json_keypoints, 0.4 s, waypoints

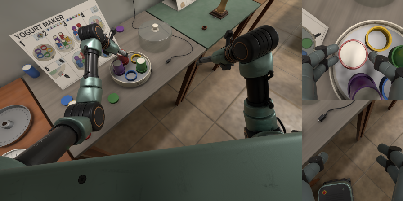R 492 -310 207, 54 -6 -84, -11 -99 0, 86, tips 0 -52 146, 12 51 147, -12 51 147. L 710 90 101, 45 -31 -84, -58 -82 0, 52, tips 0 37 145, 12 -32 146, -12 -33 146. Base. Camera 118 -9 638, 46 -6 -89, -12 -99 0
{"right": {"points": [427.3, -303.2, 307.9, 497.2, -257.3, 206.8, 485.9, -362.6, 206.6], "thumb": [0.0, -52.2, 145.6], "index": [11.5, 50.8, 146.8], "middle": [-11.5, 51.0, 146.8]}, "left": {"points": [656.6, 127.2, 202.0, 689.4, 60.4, 101.2, 730.8, 119.2, 101.4], "thumb": [0.0, 36.5, 145.1], "index": [11.5, -32.0, 146.3], "middle": [-11.5, -33.1, 146.4]}, "base": [0.0, 0.0, 0.000]}

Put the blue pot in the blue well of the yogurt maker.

{"right": {"points": [427.0, -303.1, 308.1, 496.9, -257.1, 207.0, 485.6, -362.8, 206.9], "thumb": [0.0, -52.6, 145.4], "index": [11.5, 50.9, 146.7], "middle": [-11.5, 51.3, 146.7]}, "left": {"points": [619.5, 162.8, 251.6, 650.1, 84.6, 150.7, 703.1, 176.7, 151.3], "thumb": [0.0, 52.5, 145.2], "index": [11.5, -51.2, 146.3], "middle": [-11.5, -51.2, 146.4]}}
